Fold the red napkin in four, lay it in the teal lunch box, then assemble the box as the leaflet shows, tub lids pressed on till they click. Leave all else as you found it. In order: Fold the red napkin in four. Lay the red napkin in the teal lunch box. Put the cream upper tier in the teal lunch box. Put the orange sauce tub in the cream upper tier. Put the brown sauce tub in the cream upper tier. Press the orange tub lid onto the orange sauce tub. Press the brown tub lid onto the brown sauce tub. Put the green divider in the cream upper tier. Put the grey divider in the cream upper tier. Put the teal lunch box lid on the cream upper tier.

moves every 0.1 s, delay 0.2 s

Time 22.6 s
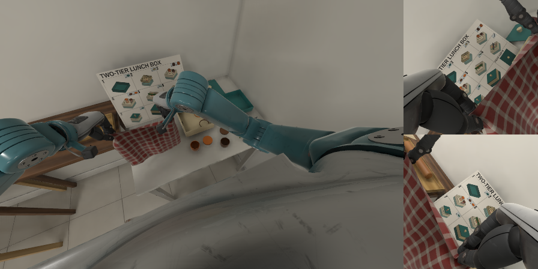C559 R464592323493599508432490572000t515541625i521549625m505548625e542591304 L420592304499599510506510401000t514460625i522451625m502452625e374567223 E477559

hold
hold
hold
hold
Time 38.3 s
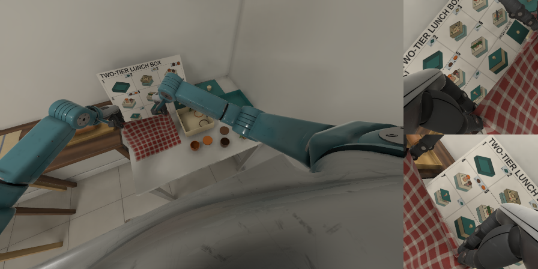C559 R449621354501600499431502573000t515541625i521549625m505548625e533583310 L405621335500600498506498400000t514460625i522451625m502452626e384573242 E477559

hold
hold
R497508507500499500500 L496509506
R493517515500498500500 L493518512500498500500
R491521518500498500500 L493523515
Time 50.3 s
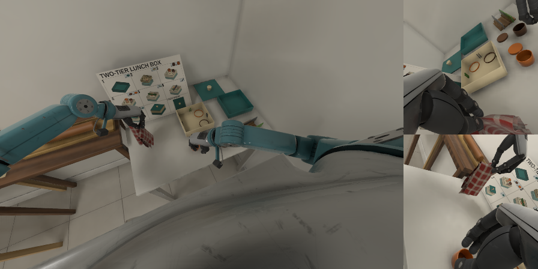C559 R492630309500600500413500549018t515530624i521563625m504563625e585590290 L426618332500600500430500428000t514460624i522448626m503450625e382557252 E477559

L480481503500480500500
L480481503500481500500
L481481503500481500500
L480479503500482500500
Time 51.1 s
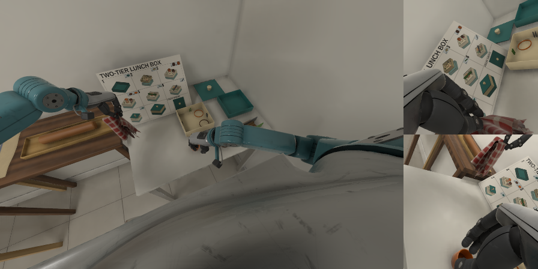C559 R491630309500600500413500549018t515530624i521563625m504563625e585590290 L409602335500600500475500403000t514460624i522448626m503450625e375549245 E477559

hold
hold
hold
hold
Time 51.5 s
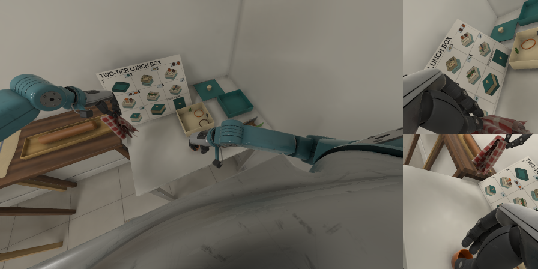C559 R491630309500600500413500549018t515530624i521563625m504563625e585590290 L409602335500600500476500403000t514460624i522448626m503450625e374548245 E477559

Re497508488
Re493515476
Re490519470
Re487518469
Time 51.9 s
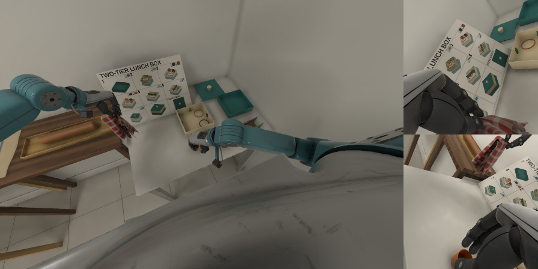C559 R491630309500600500413500549018t515530624i521563625m504563625e584592288 L409602335500600500476500403000t514460624i522448626m503450625e374548245 E477559

Re485517470
Re489511479
hold
hold
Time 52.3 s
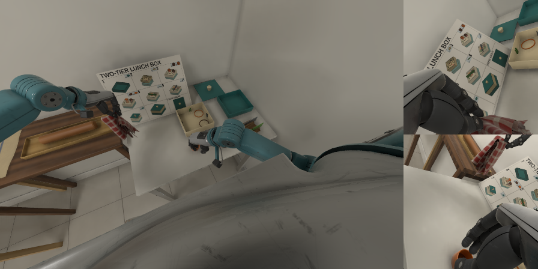C559 R491630309500600500413500549018t515530624i521563625m504563625e580599276 L409602335500600500476500403000t514460624i522448626m503450625e375548245 E477559

hold
hold
B501499495
B504497487
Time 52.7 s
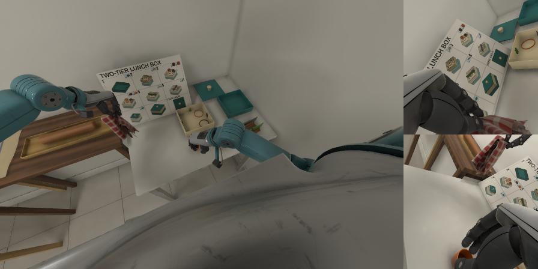C559 R491630309500600500413500549018t515530624i521563625m504563625e578600274 L409602335500600500476500403000t514460624i522448626m503450625e375548245 E477559

B508496477
B511494467
B513492457
B515491448
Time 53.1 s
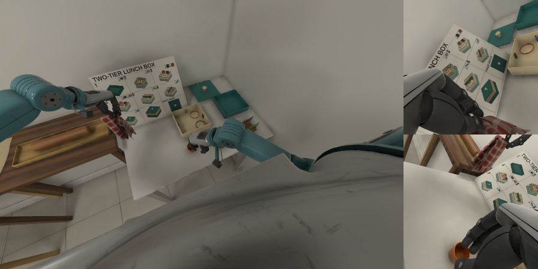C559 R491630309500600500413500549018t515530624i521563625m504563625e578600274 L409602335500600500476500403000t514460624i522448626m503450625e374548243 E477559

B517489441
L500500500 B519488435
B521487430
B523486425
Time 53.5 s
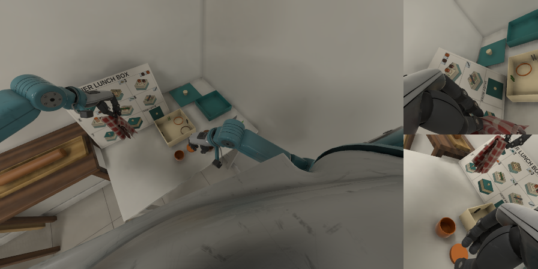C559 R492630309500600500413500549018t515530624i521563625m504563625e577600275 L409602335500600500476500403000t514460624i522448626m503450625e374548241 E477559

B523485422
B523485421
B523485421
B523485422
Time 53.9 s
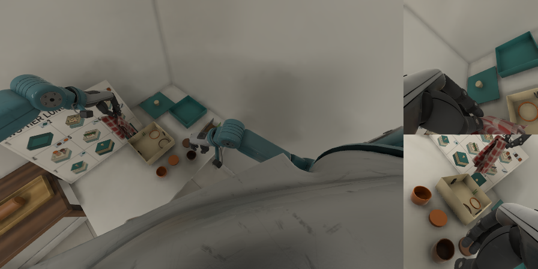C559 R492630309500600500413500549018t515530624i521563625m504563625e577600274 L409602335500600500476500403000t514460624i522448626m503450625e374548240 E477559

B523485424
B522486427
B520487432
B518489439
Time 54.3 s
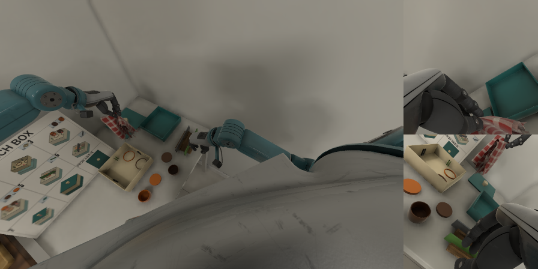C559 R491630309500600500413500549018t515530624i521563625m504563625e577600274 L409602335500600500476500403000t514460624i522448626m503450625e374548240 E477559

B516490446
B514492454
B511493463
B508495473
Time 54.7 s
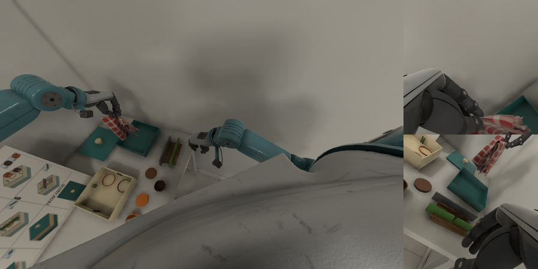C559 R491630309500600500413500549018t515530624i521563625m504563625e577600274 L409602335500600500476500403000t514460624i522448626m503450625e374548242 E477559

B505497483
B502499492
hold
hold
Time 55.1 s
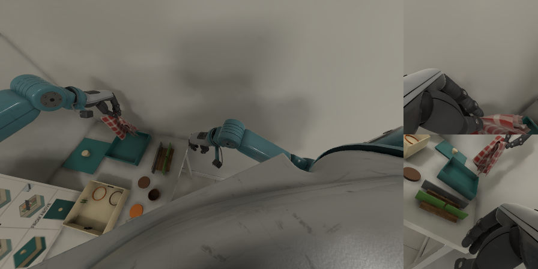C559 R491630309500600500413500549018t515530624i521563625m504563625e578600274 L409602335500600500476500403000t514460624i522448626m503450625e374548244 E477559

hold
hold
hold
hold
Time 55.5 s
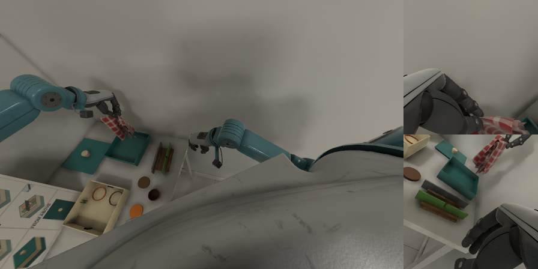C559 R491630309500600500413500549018t515530624i521563625m504563625e578600274 L409602335500600500476500403000t514460624i522448626m503450625e374548245 E477559

E509498
E533493
E566487
E598480
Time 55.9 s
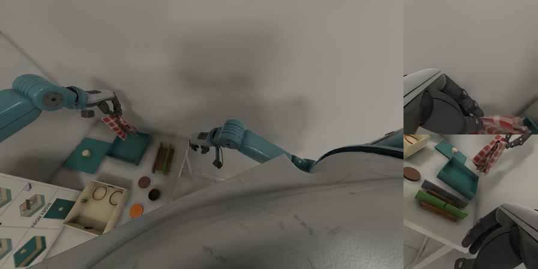C559 R493630309500600500414500550018t515530624i521563625m504563625e579600272 L411602336500600500474500403000t514460624i522448626m503450625e375548247 E478559

E623475
E635473
E632473
E614477
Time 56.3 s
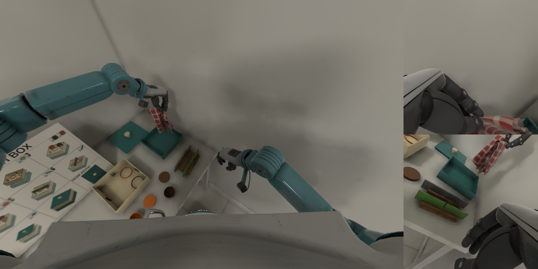C554 R525632302500600500442500581018t515530624i521563625m504563625e588602232 L461604360500600500437500423000t514460624i522448626m503450625e391550294 E502554

E584483
E549490
hold
hold
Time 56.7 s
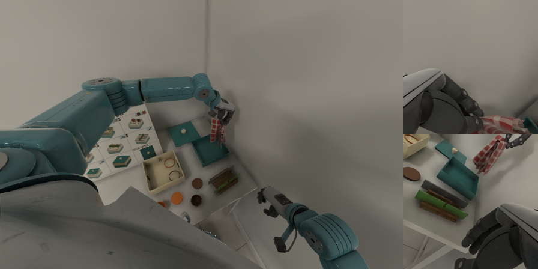C549 R554634279500600500485500599018t515530624i521563625m504563625e578604188 L524606360500600500408500460000t514460624i522448626m503450625e432552332 E529549

hold
hold
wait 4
L498508506
L496516512
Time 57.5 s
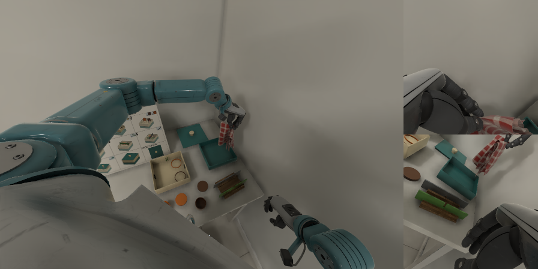C548 R556634276500600500490500600018t515530624i521563625m504563625e576604184 L530606358500600500407500465000t514460624i522448626m503450625e437552335 E532548

L494521517
L493522518
L495522514
L497519508
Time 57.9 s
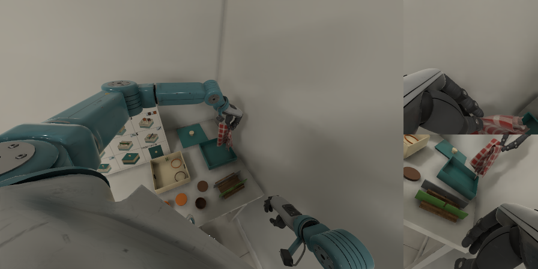C548 R556634275500600500490500600018t515530624i521563625m504563625e576604184 L529611362500600500407500464000t514460624i522448626m503450625e437554335 E532548

L499511504
hold
L500500500
hold
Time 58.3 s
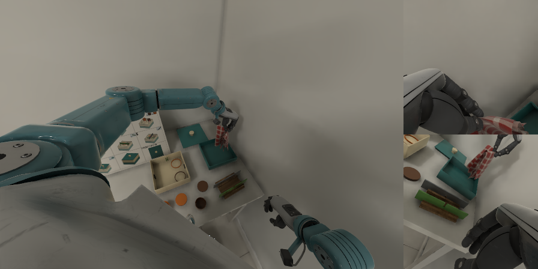C548 R556634275500600500490500600018t515530624i521563625m504563625e576604184 L527619366500600500406500465000t514460624i522448626m503450625e438557334 E532548

hold
hold
hold
hold
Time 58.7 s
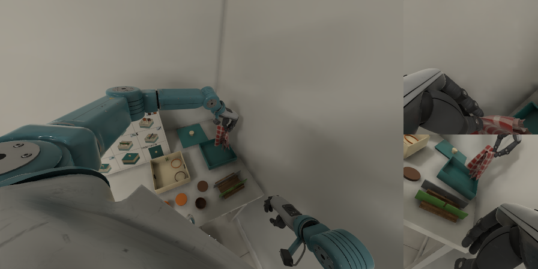C548 R556634276500600500490500600018t515530624i521563625m504563625e576604184 L527619366500600500406500465000t514460624i522448626m503450625e438558334 E532548

hold
hold
hold
hold
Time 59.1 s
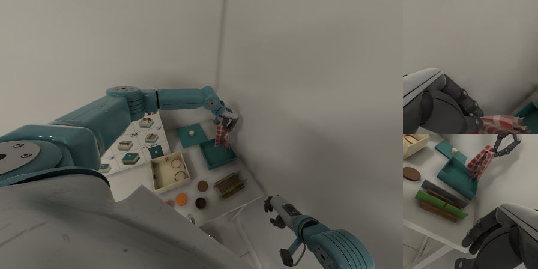C548 R556634276500600500490500600018t515530624i521563625m504563625e576604184 L527619366500600500407500465000t514460624i522448626m503450625e438558334 E532548

hold
hold
hold
hold
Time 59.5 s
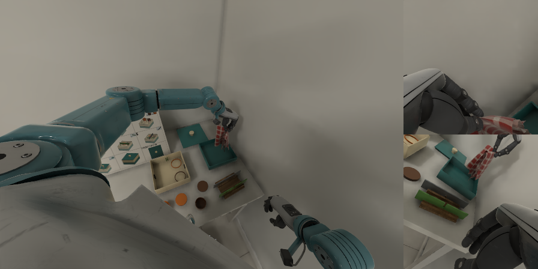C548 R556634276500600500490500600018t515530624i521563625m504563625e576604184 L527619366500600500407500465000t514460624i522448626m503450625e438557334 E532548

hold
L482501492500506500500
L465501485500512500500
L456501482500515500500
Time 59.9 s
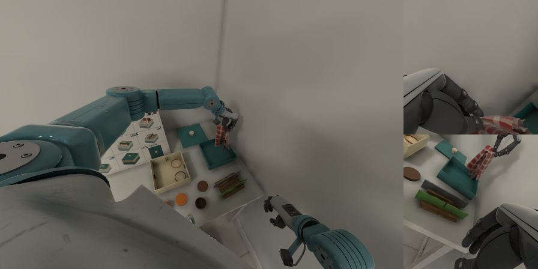C548 R556634276500600500490500600018t515530624i521563625m504563625e576604184 L527619366500600500407500464000t514460624i522448626m503450625e438557334 E532548

L456501481500515500500
L457502481499515500500
L457502482499515500500
L461507483499512500500e469493488
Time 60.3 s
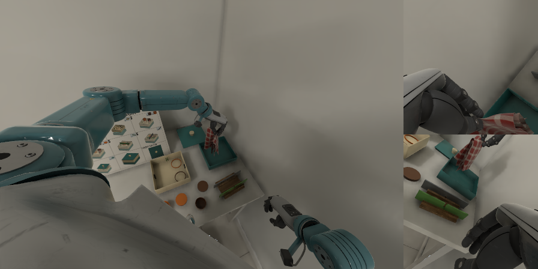C548 R556634276500600500490500600018t515530624i521563625m504563625e577604184 L511619359500600501402500483000t514460624i522448626m503450625e422556331 E532548

L467514486500509500500e477495490
L477521490500506501500
L489525495
L504523501499501500500
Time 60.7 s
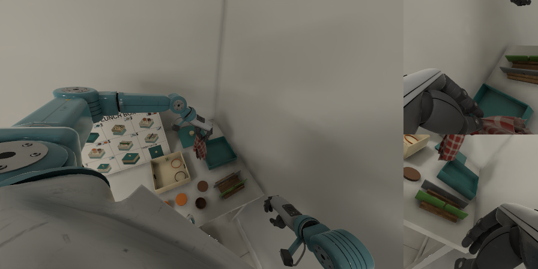C548 R556634276500600500490500600018t515530624i521563625m504563625e577604184 L495622353500600500400500500000t514460624i522448626m503449625e409554326 E532548

L517518507
L525513509
L527511510
L527511510
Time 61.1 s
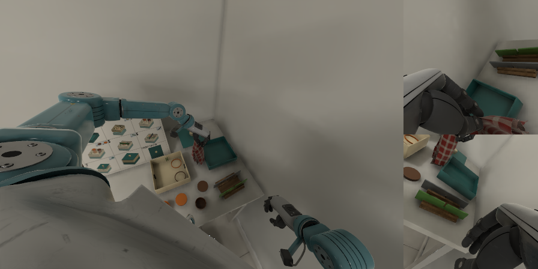C548 R556634275500600500490500600018t515530624i521563625m504563625e576604184 L495631353500600500400500503000t514460624i522448626m503449625e412558326 E532548

L526511510
L526512510501499500500
L525514509501498500500
L525516509500497500500
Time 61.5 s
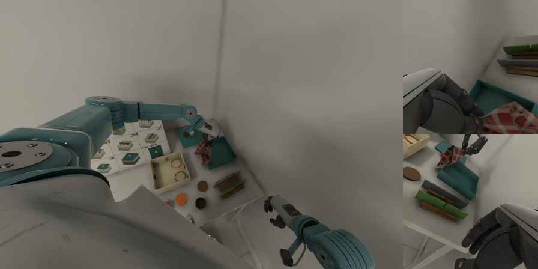C548 R556634276500600500490500600018t515530624i521563625m504563625e576604184 L506636357500600499400500503000t514460624i522448626m503449625e423563329 E532548

L524517509500497500500
L522518508501496500500
L519519507501495500500
L517520506500494500500
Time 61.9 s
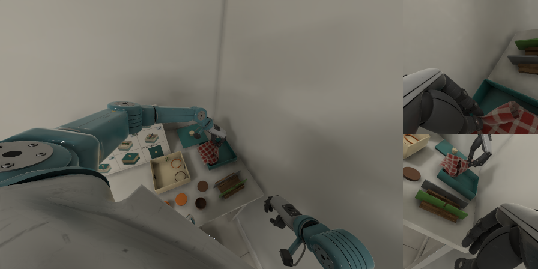C548 R556634276500600500490500600018t515530624i521563625m504563625e576604184 L517643361500600499400500499000t514460624i522448626m503449625e436568329 E532548

L515520506500494500500
L514520505501494500500
L513520505501494500500
L509513503501496500500
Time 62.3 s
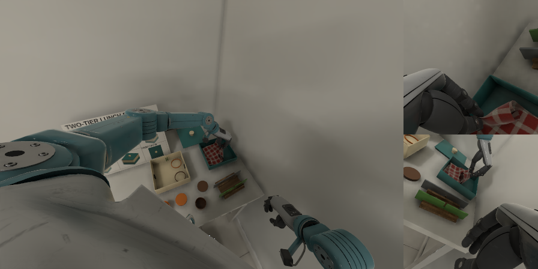C548 R556634276500600500490500600018t515530624i521563625m504563625e576604184 L524651363500600499400500491000t514460624i522448626m503449625e447573327 E532548

hold
hold
hold
hold
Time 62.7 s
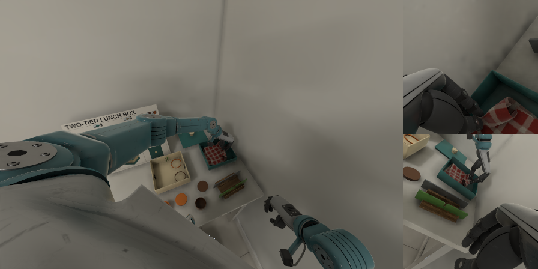C548 R556634276500600500490500600018t515530624i521563625m504563625e576604184 L528657365500600500401500486000t514460624i522448626m503449625e453576325 E532548

Lt504474488
Lt503482492i498512495m501503498
Lt502498498i499499498m501494500
Lt501509500i499490500m501488501
Lt501511501i499489500m501488501
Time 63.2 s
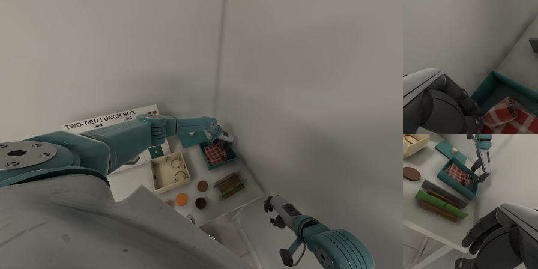C548 R556634276500600500490500600018t515530624i521563625m504563625e576604184 L528656365500600500401500486000t514460624i522448626m503449625e453576325 E532548

Lt501511501i499490500
Lt500505500i500496500m500497500
Lt500501500
L500497500
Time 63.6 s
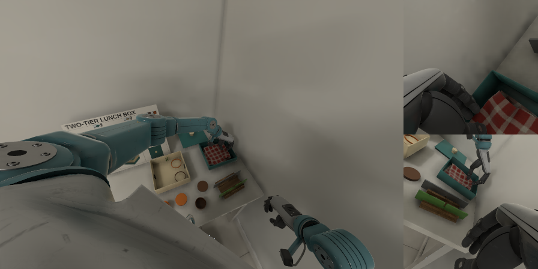C548 R556634275500600500490500600018t515530624i521563625m504563625e576604184 L528656365500600500401500486018t515470624i521437625m505436625e453576325 E532548

L500482500e490487509
L498465500e479477515
L489457497500499498500e464473515
L477460491500498496500
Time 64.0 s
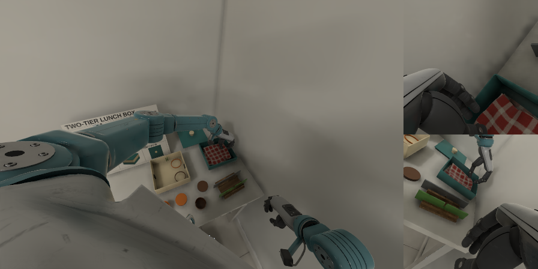C548 R556634275500600500490500600018t515530624i521563625m504563625e576604184 L528651365500600500401500486019t515470625i521436625m504436625e452574326 E532548

L462475486500497495500
L452492482500496494500
L447504479500496493500
L446508479501496493500
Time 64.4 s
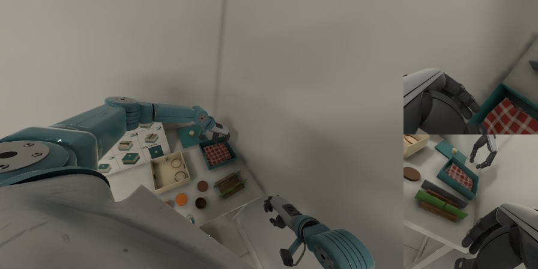C548 R556634276500600500490500600018t515530624i521563625m504563625e576604184 L517638361505600502402505482019t515470625i521436625m504436625e433564331 E532548

L446509479501497493500
L448509480501497493500
L455507483501497494500
L463506485501497495500
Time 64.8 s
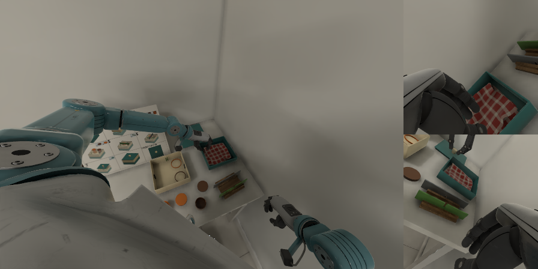C548 R556634276500600500490500600018t515530624i521563625m504563625e576604184 L495641352516599504404516477019t515470625i521436625m504436625e409562323 E532548

L467505486501497496500
L470504488501498497500
L474503490500499497500
L476503491500499496500
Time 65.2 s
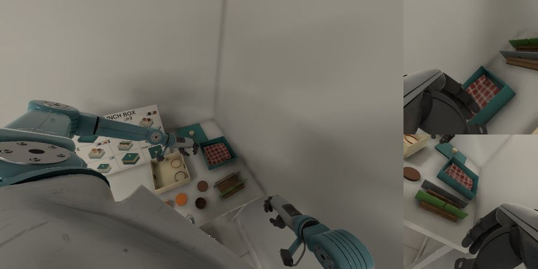C548 R556634275500600500490500600018t515530624i521563625m504563625e576604184 L479643346522597507407523473019t515470625i521436625m504436625e396558315 E532548

L476503491501499496500
L475502490501498497500
L474501490501498497500
L472501490502498497500
